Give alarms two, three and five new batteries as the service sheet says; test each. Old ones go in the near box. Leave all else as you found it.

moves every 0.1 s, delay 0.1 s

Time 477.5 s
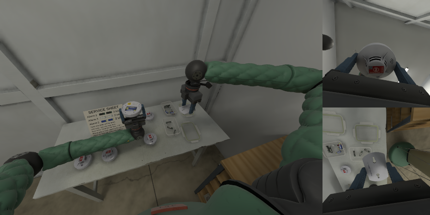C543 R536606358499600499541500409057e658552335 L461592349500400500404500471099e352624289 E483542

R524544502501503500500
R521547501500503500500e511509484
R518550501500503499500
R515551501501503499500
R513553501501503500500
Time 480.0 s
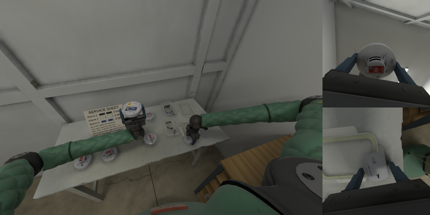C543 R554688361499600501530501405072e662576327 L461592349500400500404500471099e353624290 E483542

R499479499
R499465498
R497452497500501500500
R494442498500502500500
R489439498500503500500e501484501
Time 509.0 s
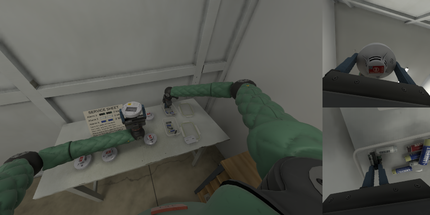C543 R511685453489597524531526409013e609580368 L462592348500400500404500471099e353623289 E483542

hold
hold
R501491497
R501482496
R500469498
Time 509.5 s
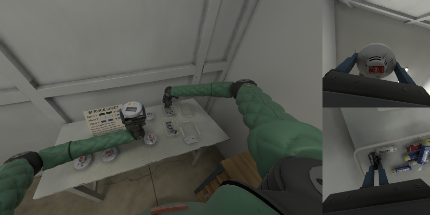C543 R511683452489597524531526409013e610580368 L462592348500400500404500471099e353623289 E483542

R499459500e501485502
R498449498499501501500e500480504
R496441495498502501500e504478501
R494440489497503502500e502480502
R491444483496504502500e502481501
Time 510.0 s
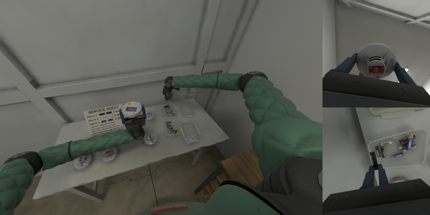C543 R510658451488597523529525408013e615569367 L462592348500400500404500471099e353623289 E483542

R488447477495504503500e501484501
R486451472495504503500e500486501
R483454466496504503500e501488500
R479458461496504503500e499488501
R476461455495504503500
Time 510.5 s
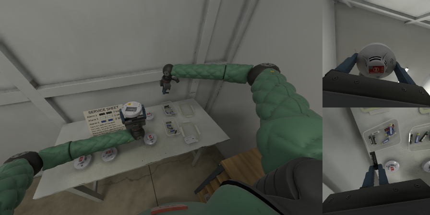C543 R503632437484597517521520404013e620559365 L462592348500400500404500471099e353623289 E483542

R474465450495504503500
R472466447496505504500
R473469446496505504500e493492504 Le502501501
R472468445495504504500e490490505
R471467445495504503500
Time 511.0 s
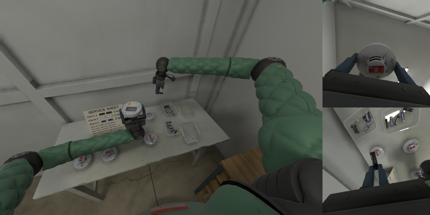C543 R489614411479597511511514402013e621552365 L462592348500400500404500471099e353623289 E483542

R470468444496504503500
R470468445496504504500
R471468446496504504500e484490508
R472468446496504504500e482487508
R471467445496504504500e479486509
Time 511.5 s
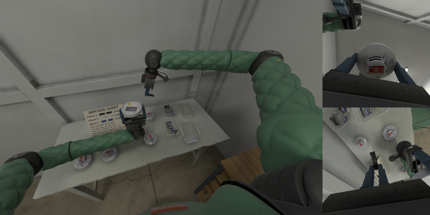C543 R475597383473596506503507400013e616546368 L462592348500400500404500471099e353623289 E483542

R471468445496504504500
R470467445497504504500
R472471449497503503500
R477477455498502503500
R481485463498502502500
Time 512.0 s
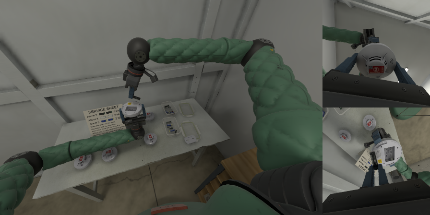C543 R460580355468595503495502400013e603536373 L462591349500400500404500471099e353623290 E483542

R489498479
R496507492e494504503
R500507498
R501502499
hold
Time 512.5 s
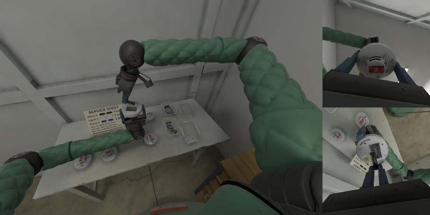C543 R456582348466594502494500400013e597535374 L462592349500400500404500471099e353623289 E483542

hold
hold
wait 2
R499505499
R499512499
R499516499
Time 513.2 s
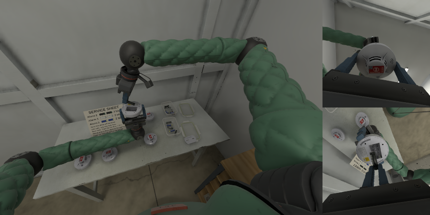C543 R456583348466594502494501400013e597535375 L462592349500400500404500471099e353623290 E483542

R499516498501499500500
R499511498
R499507498
hold
R500500498
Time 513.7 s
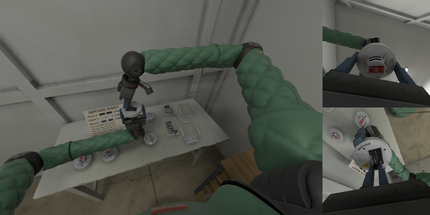C543 R456590348466594503495501400013e596540375 L462592348500400500404500471099e353623289 E483542

hold
hold
R500499499500500500513
hold
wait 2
R500498499
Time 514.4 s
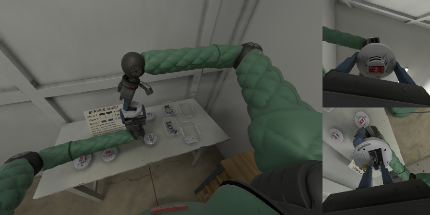C543 R456590348466594503495501400026e596540375 L462592349500400500404500471099e353623289 E483542

R502492499500500498500
R503487499500501494500
R501489501501501487500
R497495503503501480500e459474507
R495498504503501475500e447471507
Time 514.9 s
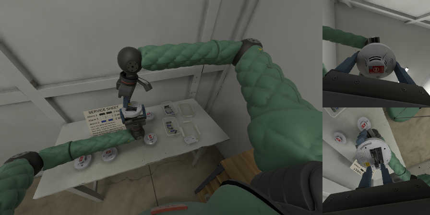C543 R457587349475597503494502400026e591535376 L462592349500400500404500471099e353623289 E483542

R494498505503502473500e443472505
R495498505504502473500e440474502
R497498504504501475500e445481500
R501500502502501483500e465491500
R505504500
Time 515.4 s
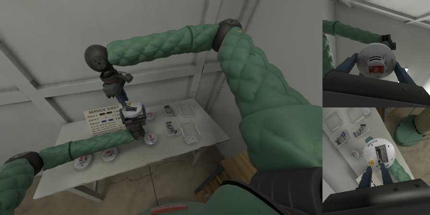C543 R455587352522597509495510401026e564520378 L462592348500400500404500471099e354624289 E483542

R509505499
R509506499
R507506499
R506506499
R507506499
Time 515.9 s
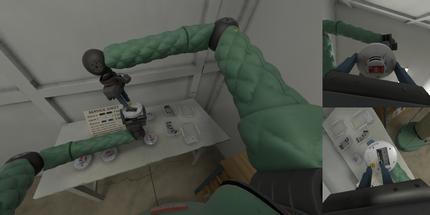C543 R457589352527596509495511401026e562520378 L463593348500400500404500471099e354624289 E483542

R507503499
R506501498
R506501498
R505496499
R504491499
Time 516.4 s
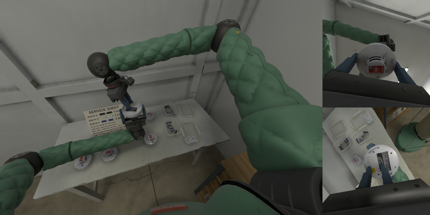C543 R460592352527596509495511401026e566521378 L462592348500400500404500471099e354624289 E483542

R502492499
hold
hold
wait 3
R502499499
hold
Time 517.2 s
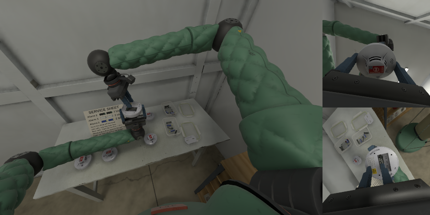C543 R461590352527596509495511401026e566520377 L462592348500400500404500471099e354623289 E483542

hold
hold
R500489499500500500530
R500478499
R500464498500502502500e505484495
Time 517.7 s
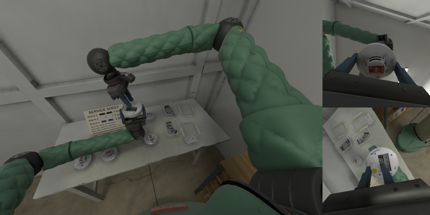C543 R461587352527596509495511401040e567520377 L462592348500400500404500471099e354623289 E483542

R501458499500506504500
R505466506500509506500
R510483515500512507500
R517505526501513508500
R521523534501513508500
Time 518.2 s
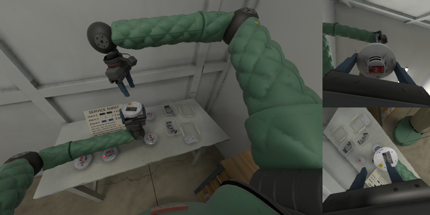C543 R463573357519598506479510403056e575513375 L462592349500400500404500471099e354623290 E483542

R524535539501513508500e540530500
R525540540502513508500
R526543542503513508500
R525542541503513508500
R526542542503513508500e533532494
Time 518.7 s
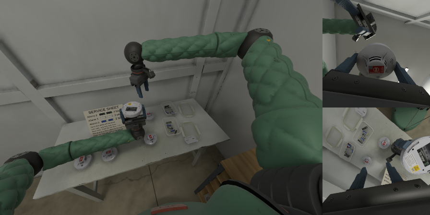C543 R476593379506600506454508411056e596527373 L462592348500400500404500471099e353623289 E483542

R525542542504513508500e530530493
R525542543505513508500e525531493
R525543543505513507500e523529493
R525542543505513507500
R525543544505513507500
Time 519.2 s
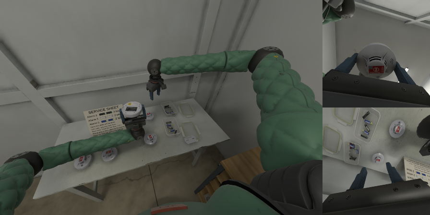C543 R490617402494599513433506426056e614542368 L462592348500400500404500471099e353623289 E483542

R525543544506513507500
R525541543506513506500e510523496
R525541544506513506500
R524540543507513506500
R525541543507513505500
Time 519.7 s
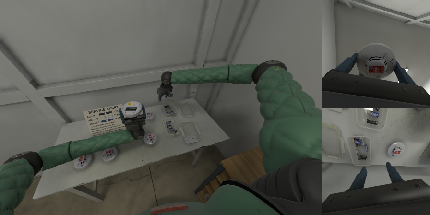C543 R504640426487596524417503445056e623555364 L462592348500400500404500471099e353623289 E483542

R525540543507513505500e499524499
R521534537507512505500e495521501
R517528530507510504500e492518503
R510520518505507502500
R503513508504505502500
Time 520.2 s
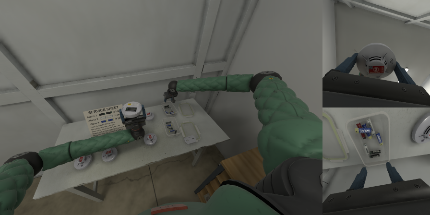C543 R516661446486592537407501464056e625566362 L462592348500400500404500471099e353623289 E483542

R499506502
R499501500501501500500
hold
hold
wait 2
R498497498
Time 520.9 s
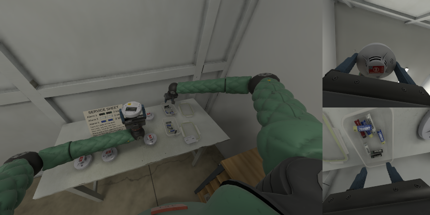C543 R517664448487591540406501467056e625569362 L462592348500400500404500471099e353623289 E483542

hold
hold
R499498499
hold
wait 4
R499505501
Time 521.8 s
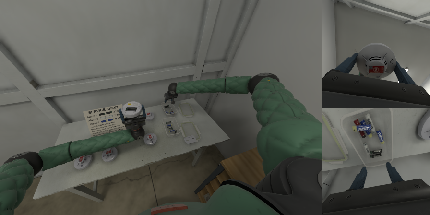C543 R516663448487591540406501467056e624569362 L462592348500400500404500471099e353623289 E483542

R498514504
R496526509500499501500
R495533512e478518509
R495533512
R495527511
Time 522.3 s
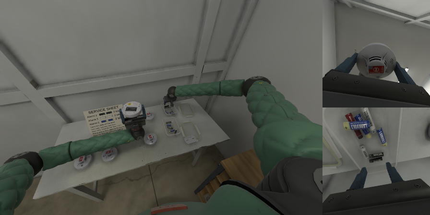C543 R515676453486591540406500466056e620574364 L462592348500400500404500471099e353623289 E483542

R497519507
R498512505
R498508503
R498506503
R499503501
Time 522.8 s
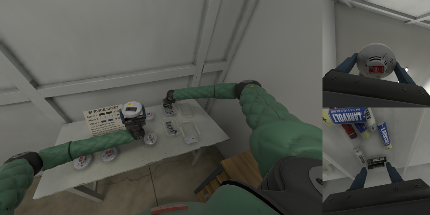C543 R513685457486591540406500466056e614580366 L462592348500400500404500471099e353623289 E483542

hold
hold
hold
R499498499500500500460
R499498499500500500460
R499498498500500500460
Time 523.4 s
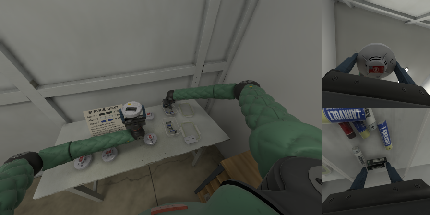C543 R513686457485591540406500466049e613580366 L462592348500400500404500471099e353623289 E483542

R500498498500500500490
R500498499500500500490
R499498499500500500490
hold
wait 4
R501491496
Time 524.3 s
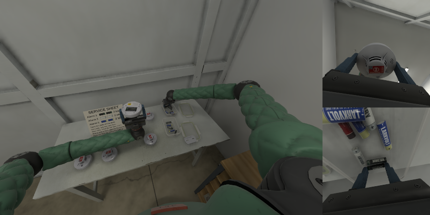C543 R513686457485591540406500466048e613581366 L462592348500400500404500471099e353623289 E483542

R502482494e499494502
R501469497e501488502
R498458499e500485503
R492452489499501499500e500483503
R487449477498502498500e500481503
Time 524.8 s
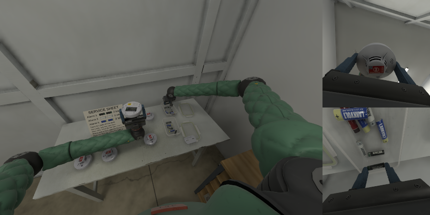C543 R513675456485591540406500466048e617575365 L462592348500400500404500471099e353623289 E483542

R483449464497504497500e498479504
R481453456496505497500e496482504
R479454452496505496500e493482505
R479455451495505496500e491483506
R478455451495505496500e489483507
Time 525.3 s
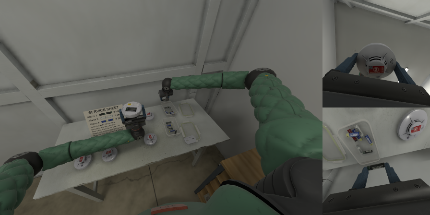C543 R505649438492593536404502473048e620563365 L462593348500400500404500471099e353624289 E483542

R478455450495505497500e486482508
R477454451495505497500e483481509
R478453450495505496500e481481509 Le503499502
R479454451495505497500e480480509
R478456451495505497500e476483510
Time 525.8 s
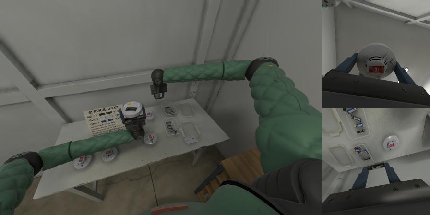C543 R494625412501596529402506481048e615551368 L462592348500400500404500471099e353623289 E483542

R478454451495505497500e473480510
R478455451494505497500e471480510
R478455451494505497500e472479509
R477453450495505497500e469477509
R477454450495505497500e468477508
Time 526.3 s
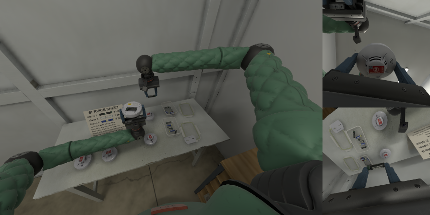C543 R483601387508598520401510490048e604539372 L462592348500400500404500471099e353623289 E483542

R477453450494506497500
R477453449494506498500
R478454450495505498500
R479459453495505498500
R480464455494505498500e467479502
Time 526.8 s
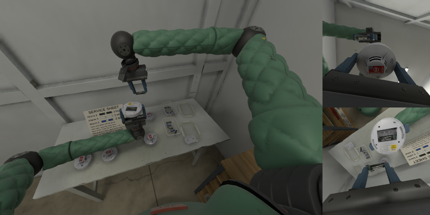C543 R472577361513599511401514498048e588524375 L462592348500400500404500471099e353623290 E483542

R484481463494505498500
R488499471495504498500
R493519484497503499500
R498531494498502500500
R501530498
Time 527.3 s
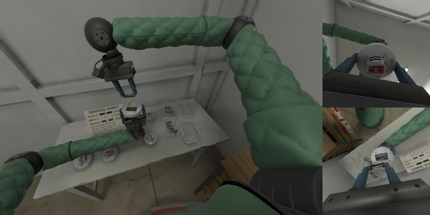C543 R464572345517599502402517505048e576519377 L462592349500400500404500471099e354623290 E483542

R501518499
R501508498500500500500
hold
R500499498
hold
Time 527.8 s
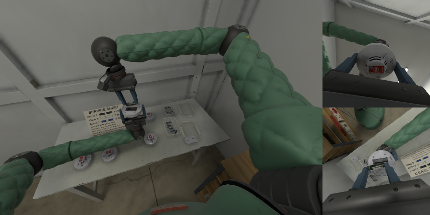C543 R464581344517599500402517505048e575525378 L462592348500400500404500471099e353623289 E483542

hold
hold
R501499499
R502499499
hold
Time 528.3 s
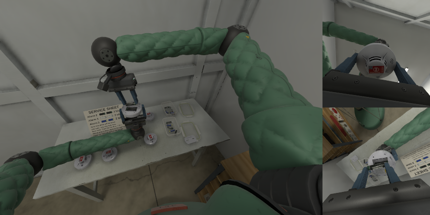C543 R464582344517599500402517505048e575525378 L462592348500400500404500471099e354623289 E483542

hold
hold
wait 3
R500505498500501500500
R500512498
R499516498501502500500
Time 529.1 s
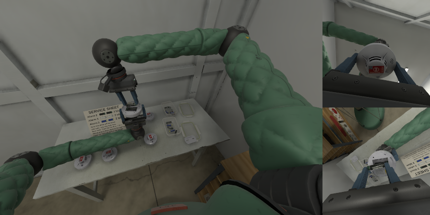C543 R464583344517598500402517506048e575526378 L462592348500400500404500471099e354623290 E483542

R499516498
R500512498
R500507499500500501500e501506501
hold
R501499499
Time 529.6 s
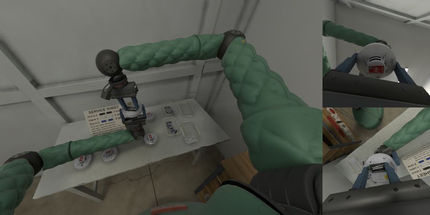C543 R464590344517599500402517508048e575529379 L462592348500400500404500471099e354623289 E483542

hold
hold
R500499499500500500511
hold
hold
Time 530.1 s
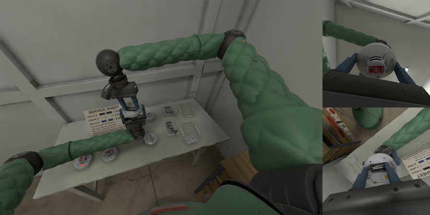C543 R464590344517599500402517508059e575529379 L462592348500400500404500471099e354623290 E483542

hold
R501498498
R499491498
R498484499
R499487499
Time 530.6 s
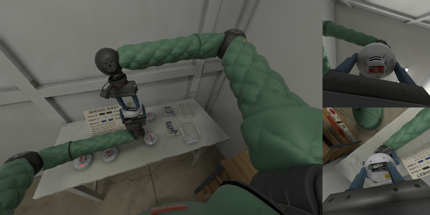C543 R463588344517599500402516508059e575528378 L462592348500400500404500471099e353623289 E483542

hold
hold
hold
R504500499500500506460
R507500499501500512460
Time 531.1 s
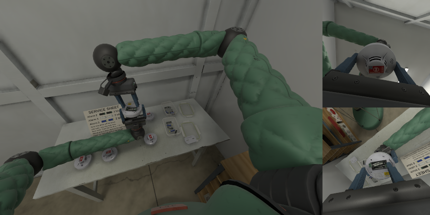C543 R463586344516599500402516508059e575527378 L462592348500400500404500471099e354623290 E483542

R510499499501499515460
R511499499501499516460
R510499499501499516471
R509499499501499515500
R508499499501499515500
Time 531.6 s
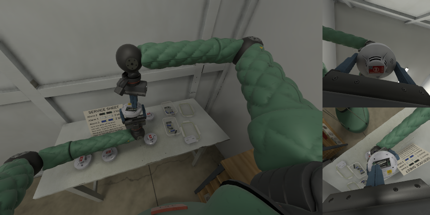C543 R468586344488599502401488506000e593535376 L462592348500400500404500471099e353623290 E483542

R507500499501499514500
R503503499500500509500
R496506498e502507500
R492507499
R492506499
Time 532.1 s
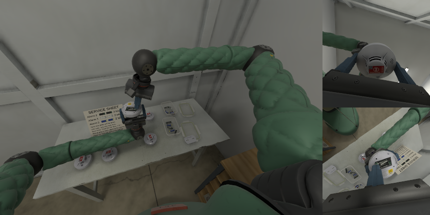C543 R469588345472596503404472506000e606541372 L462592349500400500404500471099e353623290 E483542

R494505499
R494505499
R494505498
R494503498
R493502499
